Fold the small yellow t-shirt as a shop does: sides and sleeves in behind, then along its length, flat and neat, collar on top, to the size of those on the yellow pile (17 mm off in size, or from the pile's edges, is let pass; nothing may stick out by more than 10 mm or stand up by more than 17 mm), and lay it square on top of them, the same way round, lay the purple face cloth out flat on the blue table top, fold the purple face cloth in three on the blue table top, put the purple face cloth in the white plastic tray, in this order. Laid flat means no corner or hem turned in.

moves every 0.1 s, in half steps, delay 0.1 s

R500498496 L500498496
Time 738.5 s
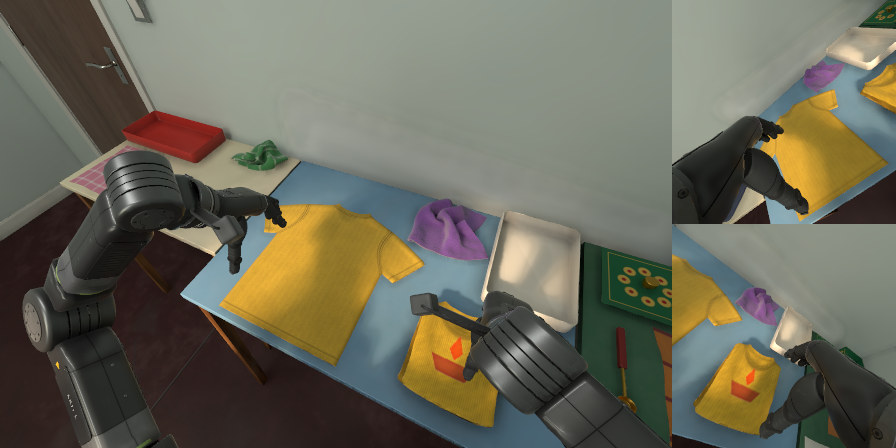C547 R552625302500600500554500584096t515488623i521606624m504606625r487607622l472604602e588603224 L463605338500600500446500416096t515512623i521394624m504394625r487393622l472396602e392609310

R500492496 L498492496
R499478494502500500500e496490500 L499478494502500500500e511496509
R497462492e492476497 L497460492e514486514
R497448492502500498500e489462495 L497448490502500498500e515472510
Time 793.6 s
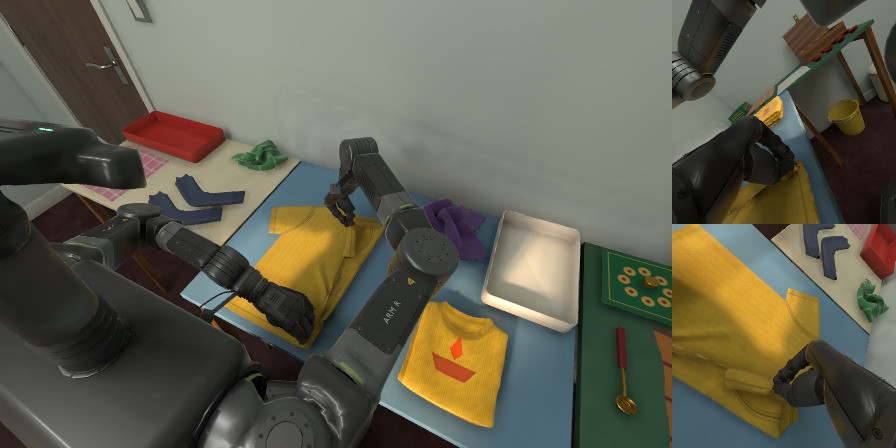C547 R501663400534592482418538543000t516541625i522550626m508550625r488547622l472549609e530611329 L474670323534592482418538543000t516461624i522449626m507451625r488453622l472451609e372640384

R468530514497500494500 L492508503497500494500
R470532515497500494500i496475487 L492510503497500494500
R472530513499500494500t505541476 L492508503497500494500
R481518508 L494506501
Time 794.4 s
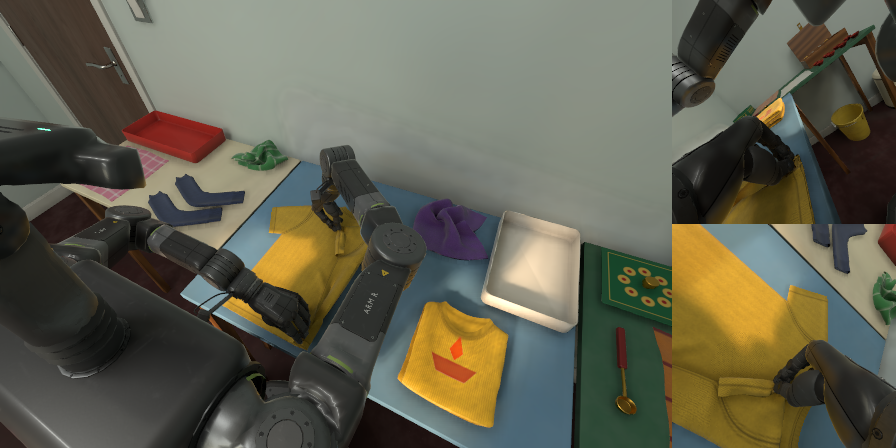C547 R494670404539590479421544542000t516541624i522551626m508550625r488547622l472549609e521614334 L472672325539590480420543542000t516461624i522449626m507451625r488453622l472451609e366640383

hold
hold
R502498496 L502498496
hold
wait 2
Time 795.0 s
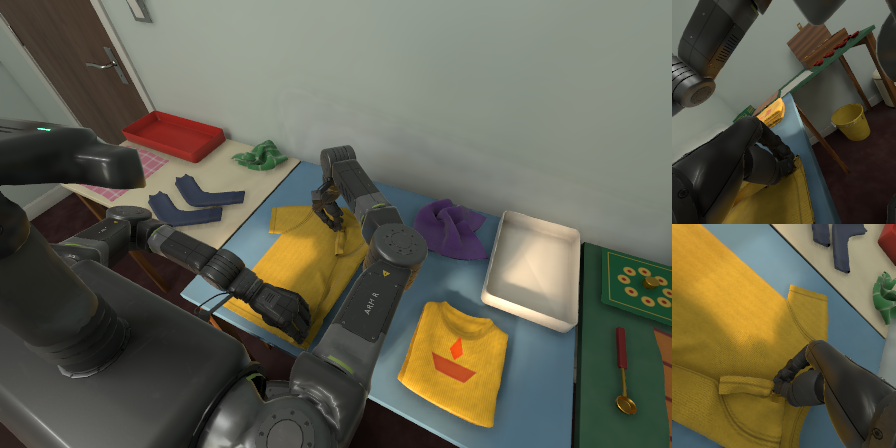C547 R494670404539590480420544542000t516542624i522551626m508550625r488547622l472549609e521614333 L472672324538590480420543542000t516461624i522449626m507451625r488453622l472451609e367640383

hold
hold
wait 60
R496500502498500500500 L496500498500500498500
R491502505498500498500 L494500499498500498500
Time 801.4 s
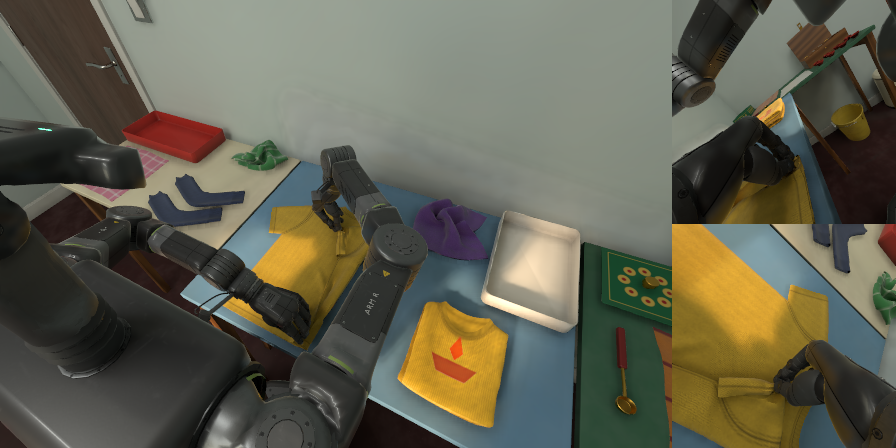C547 R494670404539590479420544542000t517543624i522551626m508550625r488547622l472549609e521614334 L472672324539590480420544542000t516461624i522449626m507451625r488453622l472451609e366640382

R487504505 L492502501498500498500
R487504505498498496500e481492510 L492502503498500496500
R487504505 L492502503498500496500
R487502507498500496500 L492502501
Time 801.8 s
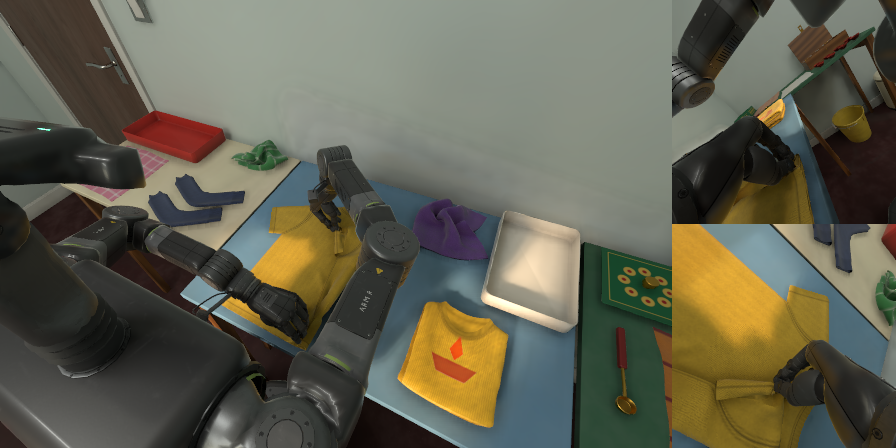C547 R491672405541589478421546541000t517543624i522551626m508550625r488547622l472549609e517613336 L470673325541589479421546541000t516461624i522449626m507451625r488453622l472451609e363640382

R487504507 L492502501498500498500
R487504505500500498500 L492502501498500496500
R492502501
hold
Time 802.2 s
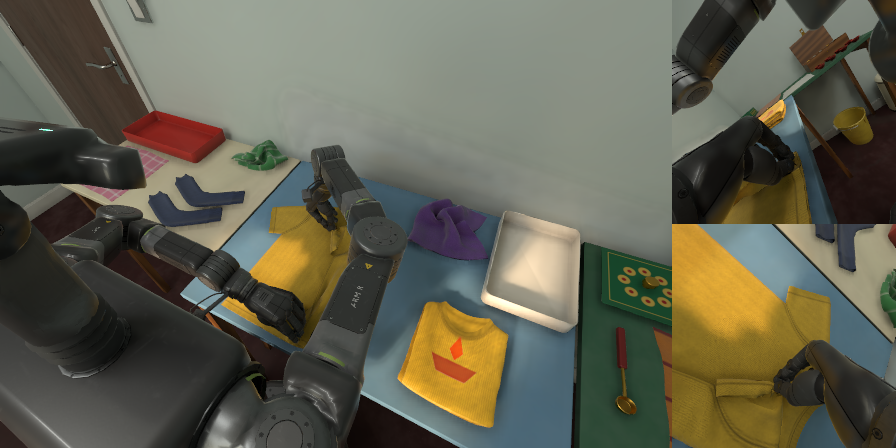C547 R489673407542588478422548540000t517543624i522551626m508550625r488547622l472549609e513613337 L469673326543588478422548541000t516461624i522449626m507451625r488453622l472451609e361639382

hold
hold
L500498498
hold
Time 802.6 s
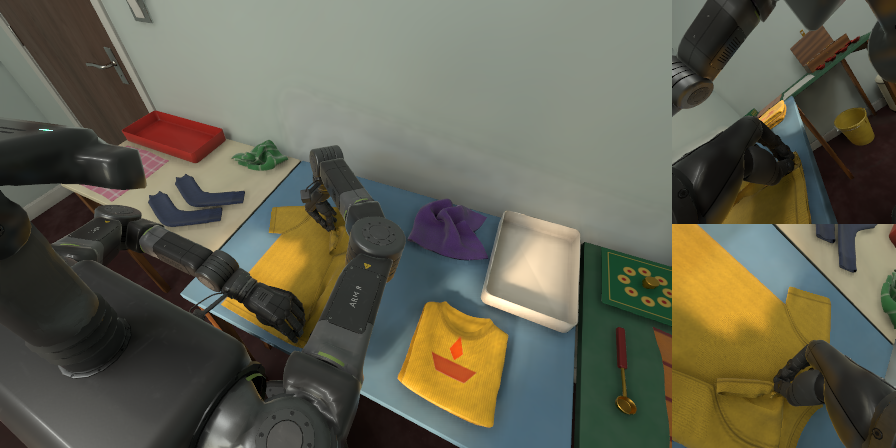C547 R489673407542588478422548540000t517543624i522551626m508550625r488547622l472549609e513613337 L469673326543588478422548541000t516461624i522449626m507451625r488453622l472451609e361639382

hold
R500498498t503533482i497479490m497491495r499502500l500502500 L500498498t504466482i497520490m498509494r500497500l500497500
R498496500t500512493i498495497m497502498r500508500l499509501 L498498500t501486493i499504497m498498498r499489501l499490501
R496496500t499491499i499510499m498512500r500513500l499515500 L496496500t500506499i499492499m498488500r500485501l499484501
R496494500t499485500i500514500m499513500r500516501l500515500 L496496500t500512500i499485500m500485500r500485500l500488500
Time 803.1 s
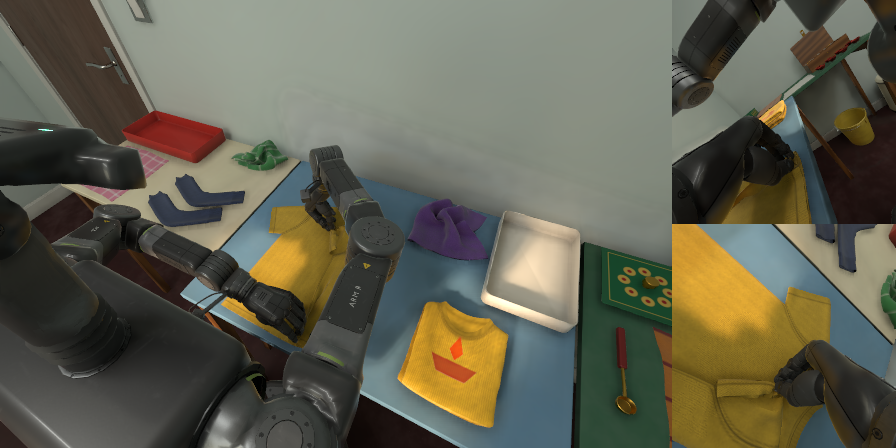C547 R488673407542588478422548540000t515542623i521555626m505553624r487554622l471558610e513613338 L468673326543587478422548541000t515460623i522446626m504446624r487444622l471442610e360638382

R496494500t500483501i500514499m499515501r500511500 L496496500t500515501i499486499m500485500r501492499l501494499
R494494501t500489502i500507500m500507501r500506500l501505499 L494496501t500509502i500491500m500493501r500495499l501495499
R494496501t500497501i500501500m500503501 L494496501t500503501i500499500m500499501
R494496501 L494496501t500499500
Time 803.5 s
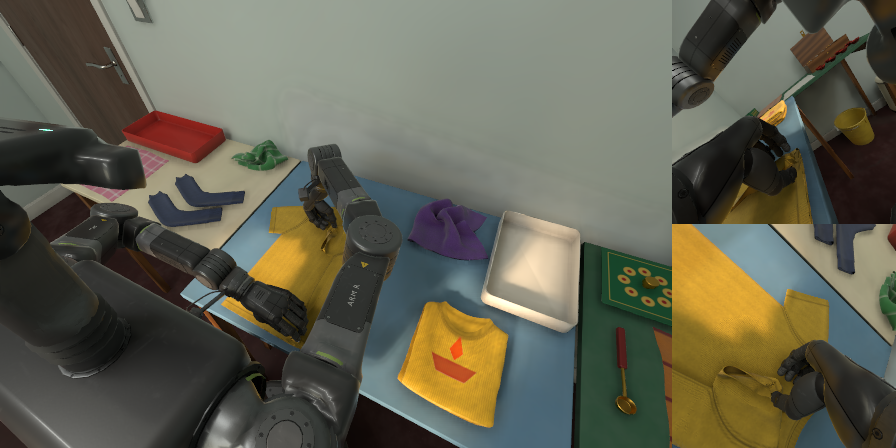C547 R487672407542588478422547540025t515527625i521567625m504566625r487565622l472567609e511613338 L467672327543587478422548541025t515473625i521433625m504433626r487435621l472433609e359637382

R492496503t500502500m500499500 L492498503
R487496505i500499500 L487498505
R481498506 L483498506
R479498508 L481498508
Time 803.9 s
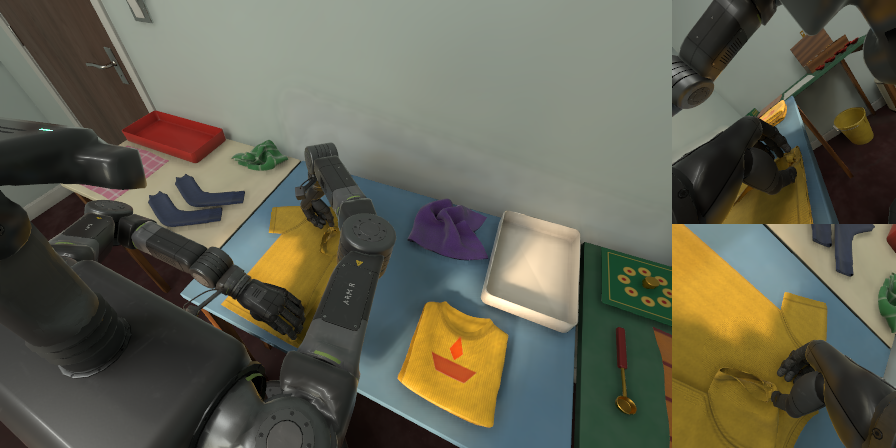C547 R485672409542588478422548540022t515528625i521565626m504565625r487565622l472568609e508613339 L465672328543587478422548541022t515472624i521434625m504435626r487434621l472432609e356634382

R479494510 L479496510
R479490510 L479490510
R481482508 L481484508
R483476506 L483476506
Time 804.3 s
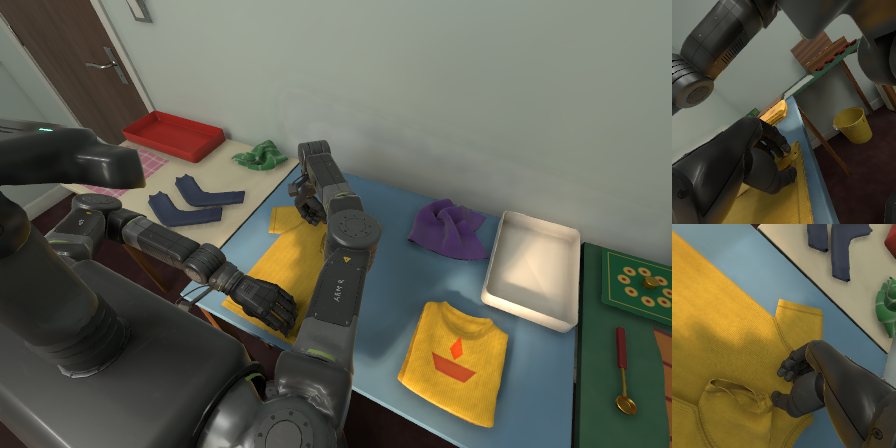C547 R480671411542588478422548540022t515528625i521565626m504565625r487565622l472568609e502611341 L460671330543587478423549540022t515472624i521434625m504435626r487434621l472432609e352628383

R487478505 L488478503
hold
R500494498 L500496498
hold
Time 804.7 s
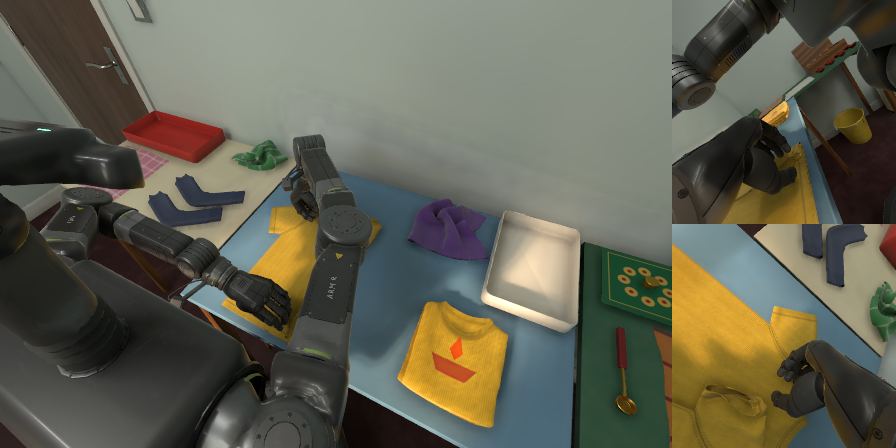C547 R479668412542588478422548540022t515528625i521565626m504565625r487565622l472568609e499610342 L458668331543587478422548540022t515472624i521434625m504435626r487434621l472432609e350625383

hold
R514494486504500504500t500504500i500495500m500496500r500496500l500497500 L513494491503500506500t500497500i500504500m500505500r500504500l500504500
R529490475505500511500t500505500i500494500m500495500r500494500l500496500 L526490485507500513500t500496500i500505500m500506500r500505500l500505500
R542490467506502515500t500505500i500494500m500495500l500496500 L535490480508500517500i500505500m500506500r500505500l500505500
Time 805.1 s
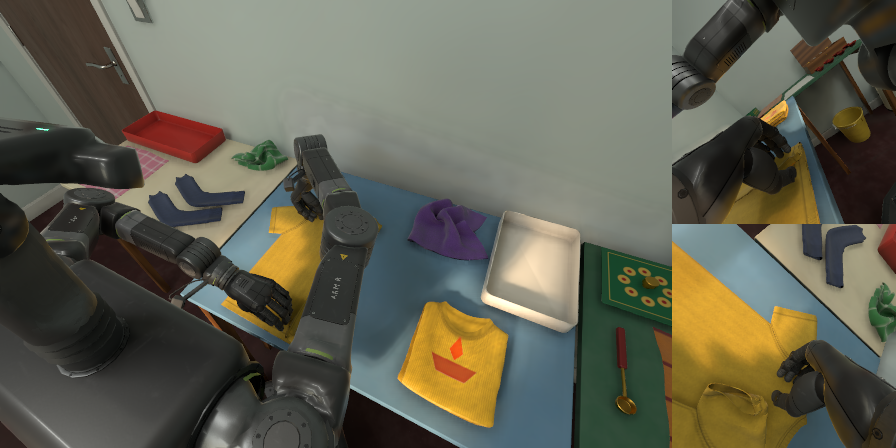C547 R481667410540590479420545541016t515531625i521562626m504562626r487562622l472565609e507611340 L460668330539590479421544542017t515470624i521437626m504439626r487437621l472435609e354628384

R540492466508502515500t500505500i500494500m500495500r500494500l500496500e585510466 L532492482508500515500t500496501i500506500m500506500r500505500l500505500
R538494466508500515500t500505500m500495500l500496500e579510461 L528492483508500515500i500505500r500505500l500505500
R536494468508500515500t501509497i500494498m500497499l500495500 L526494485508500515500t500496500
R536498468506500515500t500502500i500499500m500498500l500499500 L528496485508500515500t500496499i500503499m500501499
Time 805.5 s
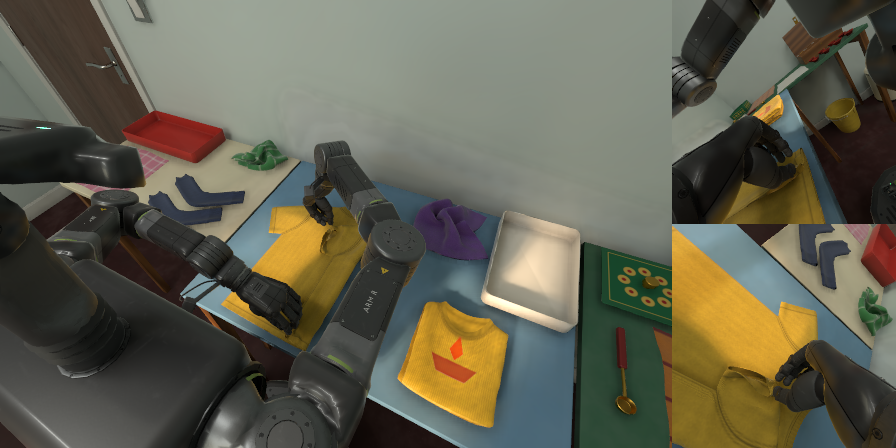C547 R488666404530594485417534544003t515538624i521555625m504557625r487557622l472560609e524613332 L466667327529594484416533544007t515466625i521443626m504444626r487443622l472441609e366631387

R540498468506500515500i500501500l500498500 L530498485508500515500i500501500
R542502465506500515500 L530502483510500517500
R544504465508500515500 L530504483510500517500
R540510466509500513500 L526510485510500517500
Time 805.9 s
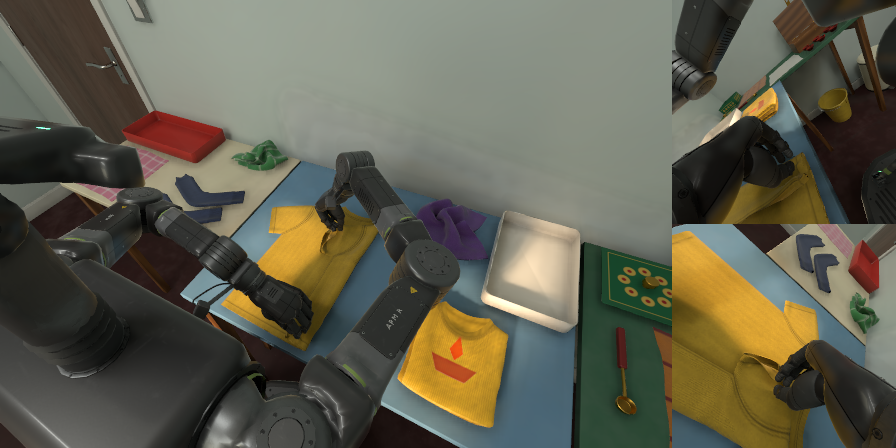C547 R496667398520597489414523545003t515538625i521556625m504556626r487556622l472558609e536618323 L472667325518598490413521545003t515463624i521444626m504445625r487444621l472442609e381631389

R531514475507500513500 L520514488508500515500
R516524486503500508500 L511524493507500513500
R505532495502500504500 L502530496505500509500
R498524498 L498524498
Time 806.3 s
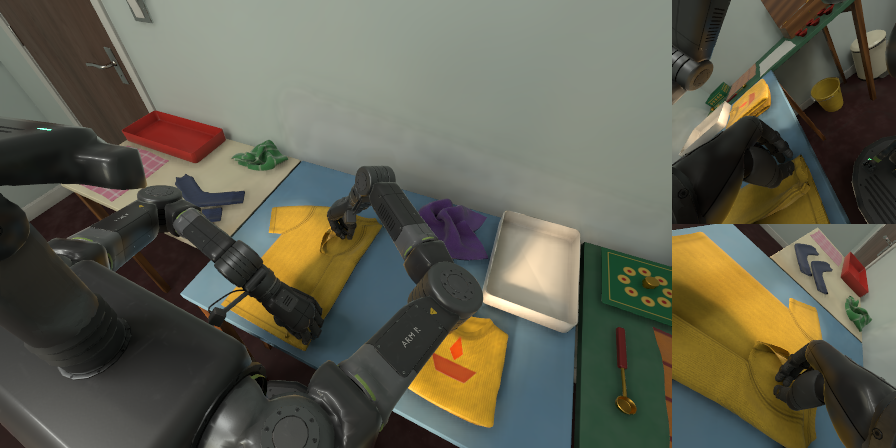C547 R500672395514599493412516546003t515538625i521556625m504556626r487556622l472558609e540622317 L474672324509599495412510546003t515463624i521444626m504445625r487444621l472442609e390632389

hold
R500498500
hold
hold
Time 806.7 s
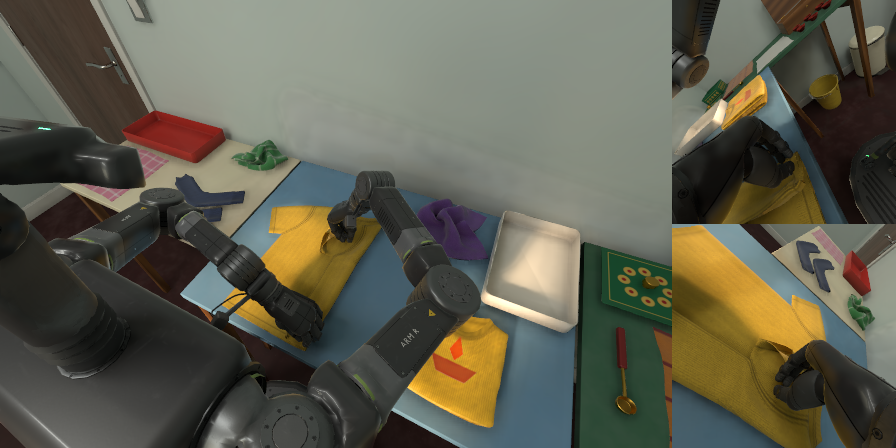C547 R500673395514599493412516546003t515538625i521556625m504556626r487556622l472558609e540623317 L474674324509600495412510546003t515463624i521444626m504445625r487444621l472442609e390633388

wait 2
R496498500 L498498500
hold
L498498500
hold
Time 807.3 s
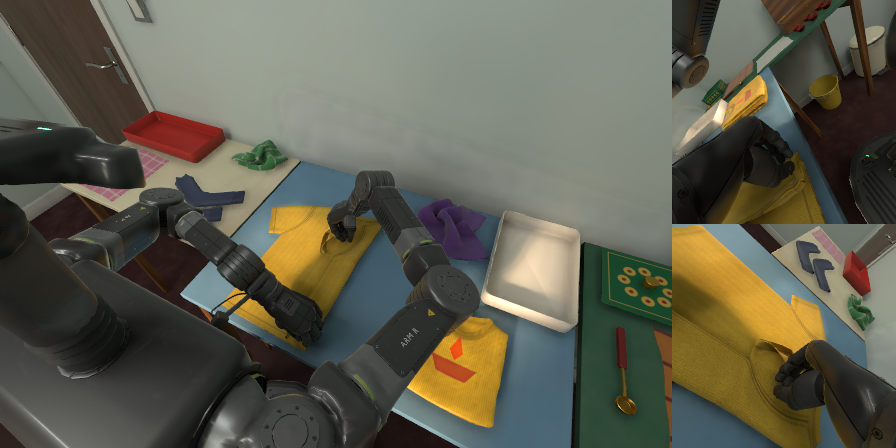C547 R500674395514599493412516546003t515538625i521556625m504556626r487556622l472558609e540623317 L474674324509600495412510546003t515463624i521444626m504445625r487444621l472442609e389633388

hold
R492498503500500502500 L492500503
R483498508 L483502506
R479498512502500502500 L479502508e479490506
R478498514e488494515 L479500506
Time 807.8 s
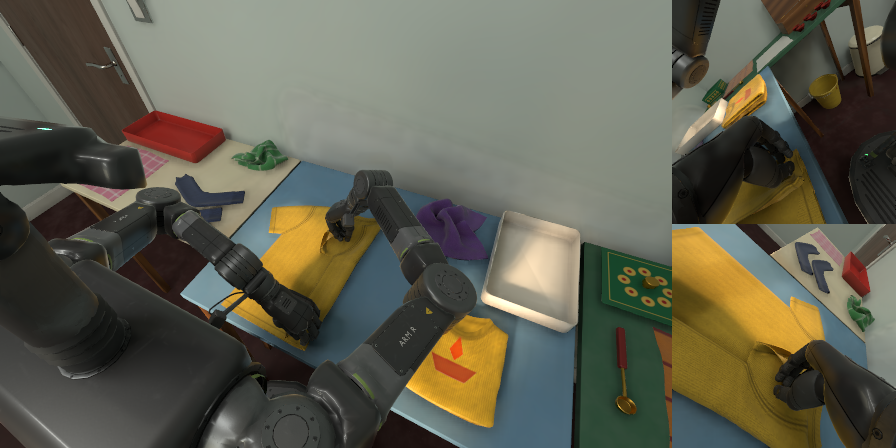C547 R497674397513599493412515546003t515538625i521556625m504556626r487556622l472558609e538623319 L472674325509599495412510546003t515463624i521444626m504445625r487444621l472442609e386632389

R480498514 L481500506
R478498514 L483498506
R476500513 L483500506
R476500515 L483498506
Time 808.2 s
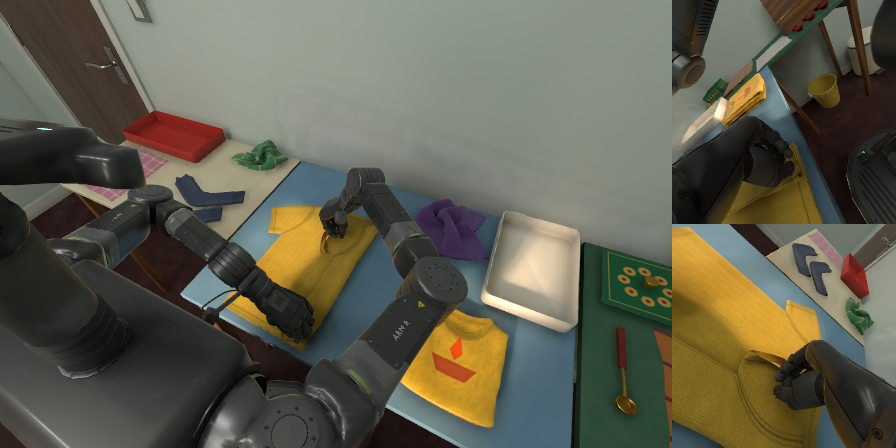C547 R493674400512599493412514546003t515538625i521556625m504556626r487556622l472558609e535623322 L468674327509600495412510546003t515463624i521444626m504445625r487444621l472442609e382630389

R476498515 L485500506
R478498516 L485500506
R478496516 L485498504
R478498516 L485498504
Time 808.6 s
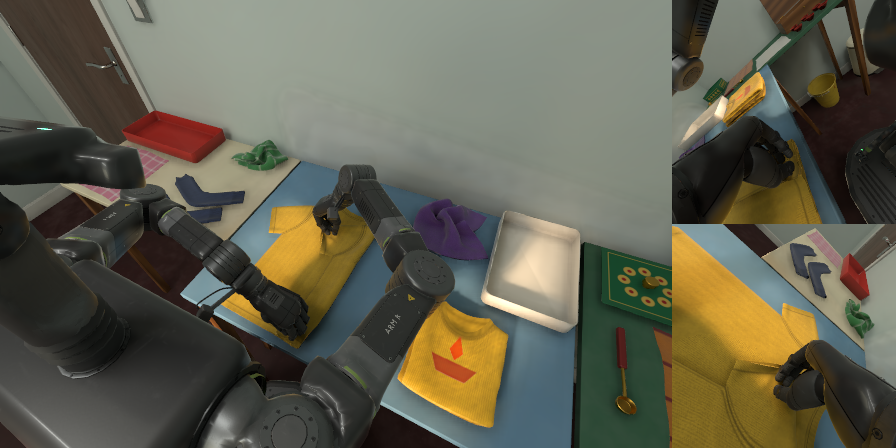C547 R489674403513599493412514546003t515538625i521556625m504556626r487556622l472558609e530622326 L465674328509599495412510546003t515463624i521444626m504445625r487444621l472442609e378630389

R478498514 L485498504
R478498514 L485500504
R480496514 L487500505
R480496512 L487498505
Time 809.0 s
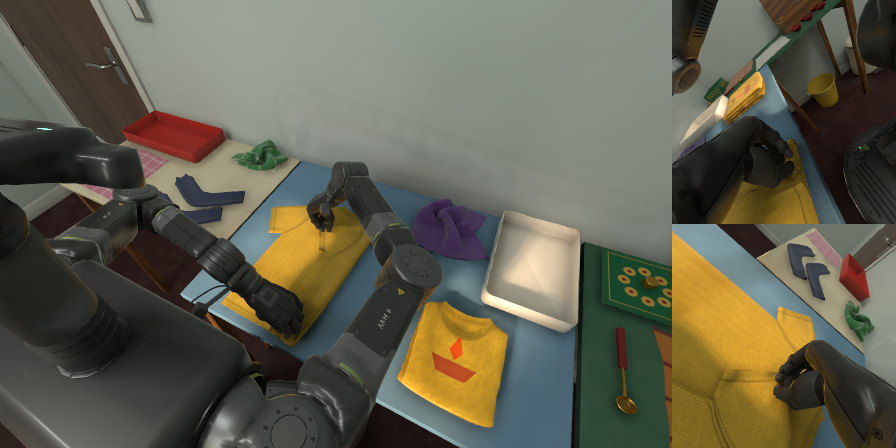C547 R484674407513599493412514546003t515538625i521556625m504556626r487556622l472558609e526622329 L462674329509599495412510546003t515463624i521444626m504445625r487444621l472442609e374629389

R485498510 L488498503
R485498508 L487498505
R487498507 L490500503
R489496507 L490498503
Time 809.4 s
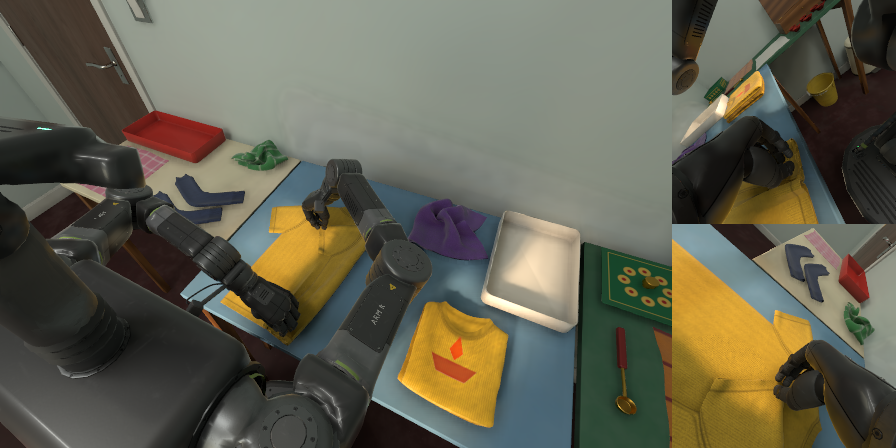C547 R481674409513599493412514546003t515538625i521556625m504556626r487556622l472558609e523622331 L460674331509599495412510546003t515463624i521444626m504445625r487444621l472442609e371628389

R491490505 L490494503
R492484503 L489486505
R492478501 L492480503
R492474501 L492476503
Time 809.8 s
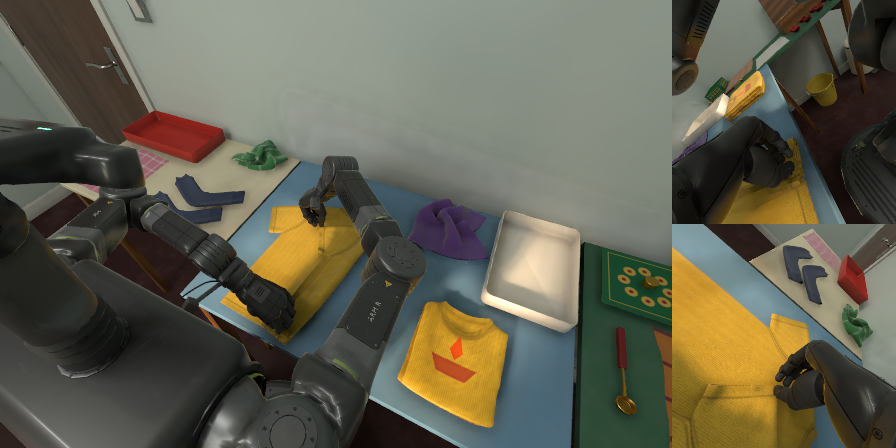C547 R479672410513599493412514546003t515538625i521556625m504556626r487556622l472558609e521620332 L458672332509599495412510546003t515463624i521444626m504445625r487444621l472442609e368626389

R494470499 L492474501
R496468500 L492474503
R498478498 L496482502
R500490498
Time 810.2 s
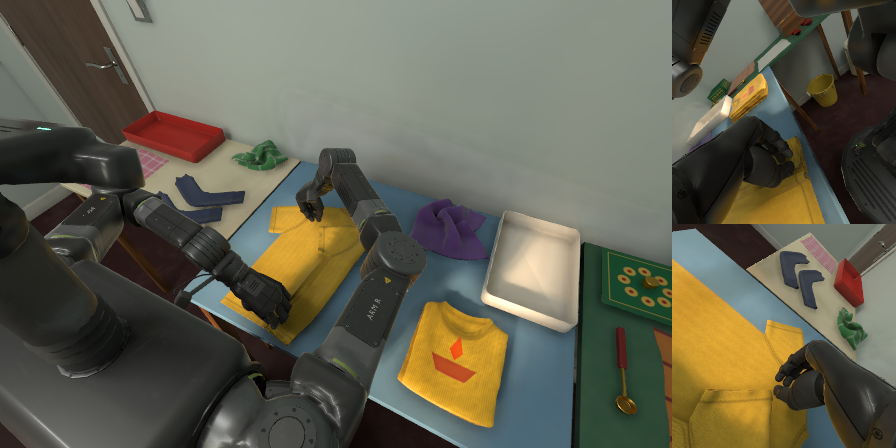C547 R478666410513599493412514546003t515538625i521556625m504556626r487556622l472558609e521618333 L456668333509599495412510546003t515463624i521444626m504445625r487444621l472442609e366622390

L500498496
hold
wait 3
R502498496 L502498496
hold
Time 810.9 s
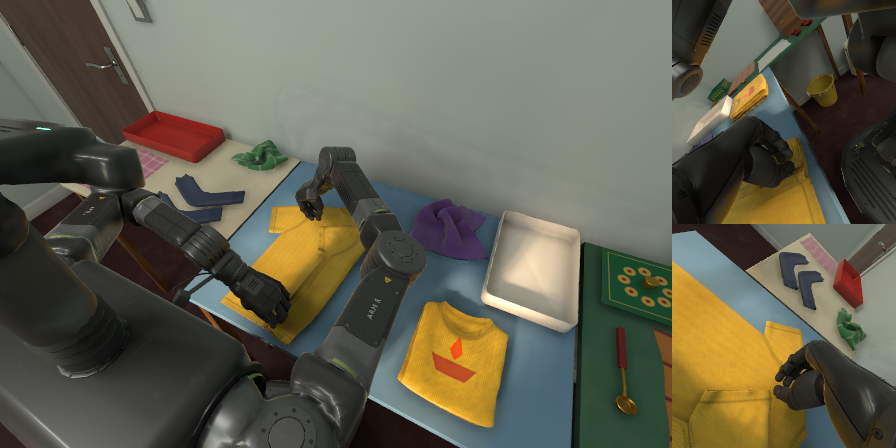C547 R478666410513599493412514546003t515538625i521556625m504556626r487556622l472558609e521618333 L456668332509599495412510546003t515463624i521444626m504445625r487444621l472442609e367623390

L502498498
hold
hold
L515500492504500504500
L530504487505500507500
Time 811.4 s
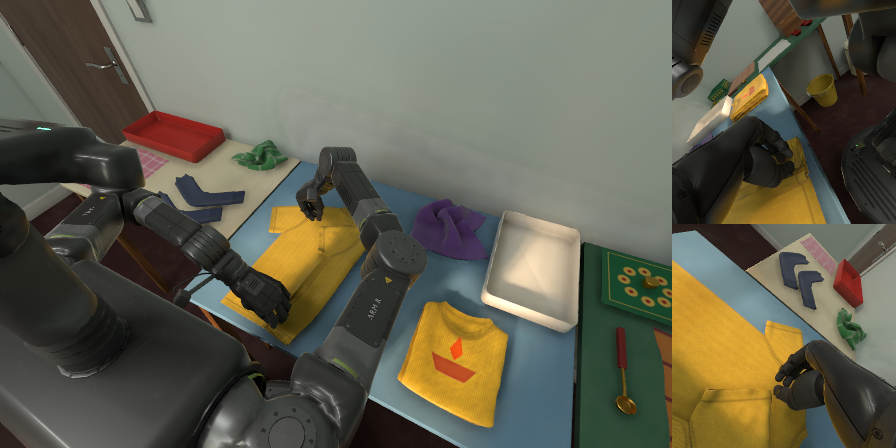C547 R479666410513599493412514546003t515538625i521556625m504556626r487556622l472558609e521618333 L456668332509600495412510546003t515463624i521444626m504445625r487444621l472442609e368623390

L536506486507500509500
L529510491507500509500
L521518492505500509500
L515524494503500506500
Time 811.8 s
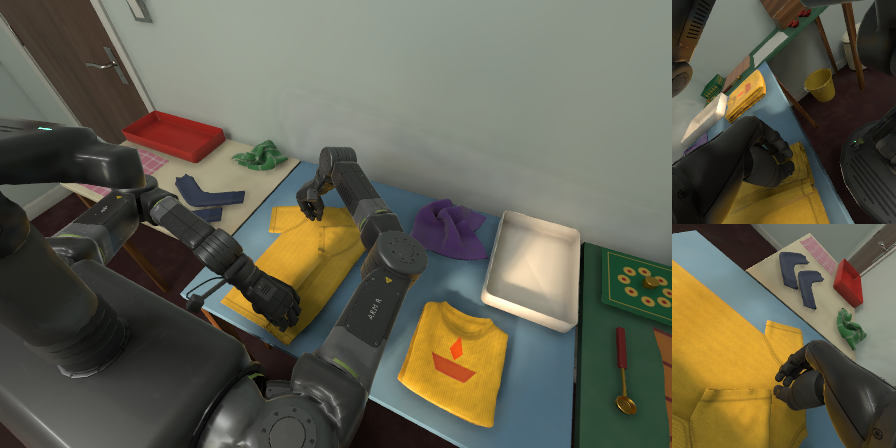C547 R479666410513599493412514546003t515538625i521556625m504556626r487556622l472558609e521618333 L462670331502600499412502547003t515463624i521444626m504445625r487444621l472442609e380624391

L509518495
hold
hold
hold
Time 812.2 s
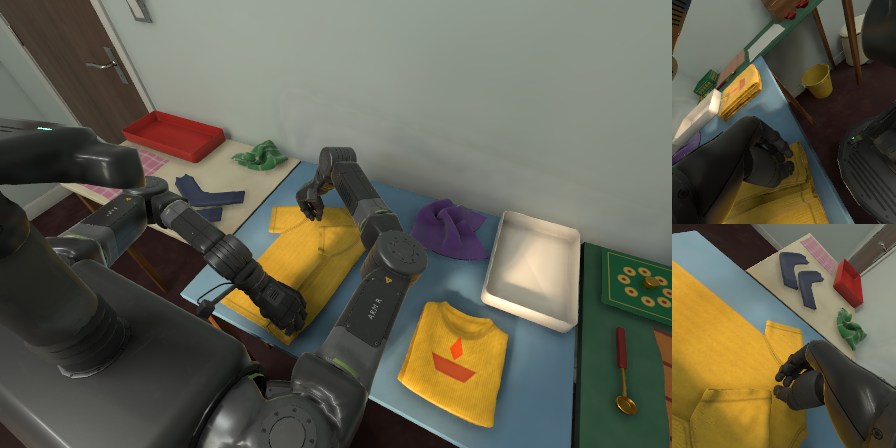C547 R479666410513599493412514546003t515538625i521556625m504556626r487556622l472558609e521618333 L464673330500600500411500547003t515463624i521444626m504445625r487444621l472442609e382626391

L500500498
hold
L500502498
hold
hold
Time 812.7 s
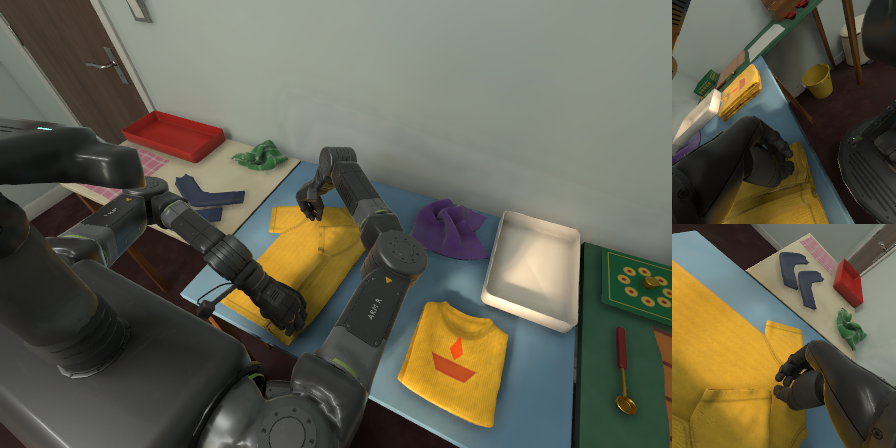C547 R479666410513599493412514546003t515538625i521556625m504556626r487556622l472558609e521618333 L464673330500600500411500547003t515463624i521444626m504445625r487444621l472442609e382626391

L500500498
L500502498
L504502496
L507502495
L509500495
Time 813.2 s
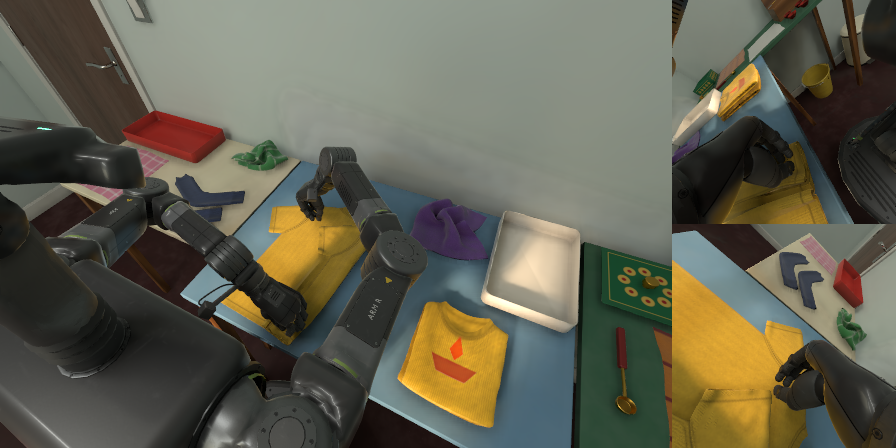C547 R479666410513599493412514546003t515538625i521556625m504556626r487556622l472558609e521618333 L465674330500600500411500547003t515463624i521444626m504445625r487444621l472442609e383627391

L509500495
L509500495
L507500493
L507500495
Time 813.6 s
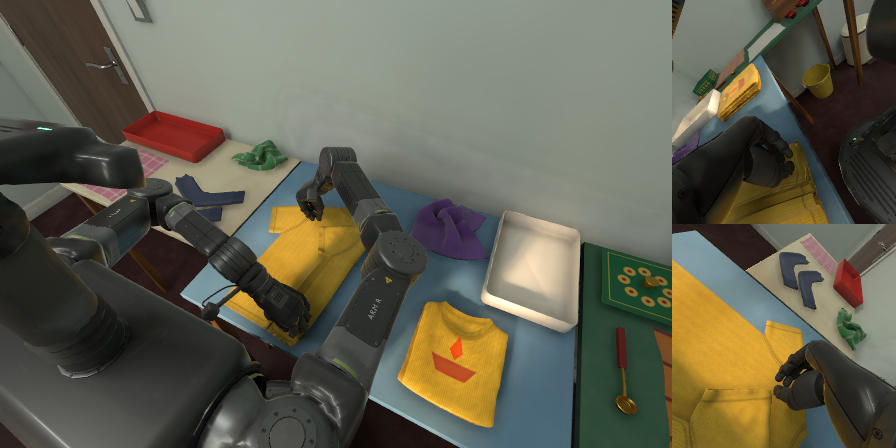C547 R479666410513599493412514546003t515538625i521556625m504556626r487556622l472558609e521618333 L466674329500600500411500547003t515463624i521444626m504445625r487444621l472442609e385627391

L509500495
L509502495
L509502495
L509502495
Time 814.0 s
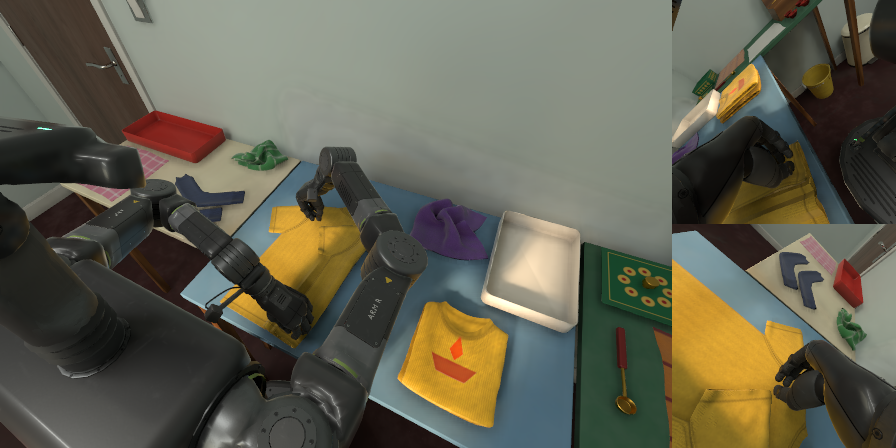C547 R479666410513599493412514546003t515538625i521556625m504556626r487556622l472558609e521618333 L468675329500600500411500547003t515463624i521445625m504445625r487444621l472442609e387628390

L509500495
L507500495
L507500495i500499500
L509500493t499499501i500498500
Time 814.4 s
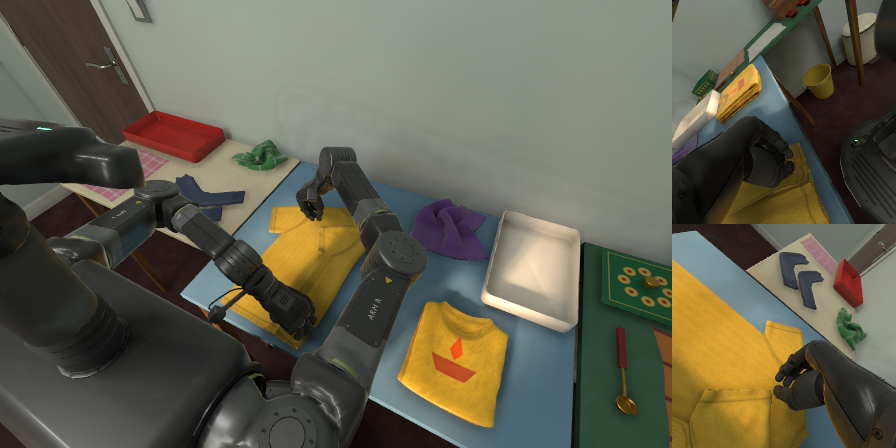C547 R479666410513599493412514546003t515538625i521556625m504556626r487556622l472558609e521618333 L469675328500600500411500547002t515463624i521445625m504445625r487444621l472442609e389628390

Lm500499501
hold
Li501498501
hold
Lm499499500
Lt500500499i500499500
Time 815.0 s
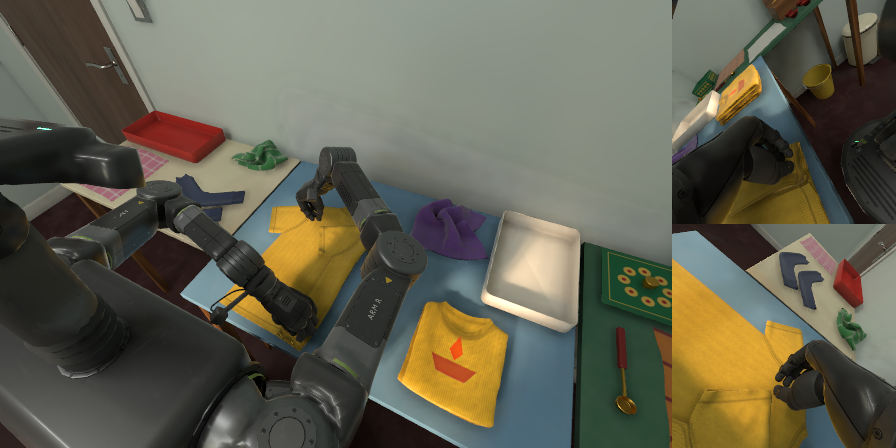C547 R479666410513599493412514546003t515538625i521556625m504556626r487556622l472558609e521618333 L470675328500600500412500547003t515462625i521444626m504444625r487444621l472442609e390629390

R503494494500502500500t500498500i500502500m500503500r500503500l500503500 L500496500t500502499i500498500m499498500r500499500l500498500
R518478482502508504500t500492500i500508500m500508500r500508500l500508500e536494482 L498468504500506502500t500508499i500491500m500491500r500493500l500493500
R536462468505512507500t500490500i500510500m500510500r500509500l500509500e565492463 L492440513500512502500t500513499i500486499m500486500r500490500l500492500
R545460457507510509500r500507500l500507500 L485436524500510500500t500510500i500491500m501491500l500492500
R542468455505504509500r500504500 L476452535t500505500i500497500m501497500
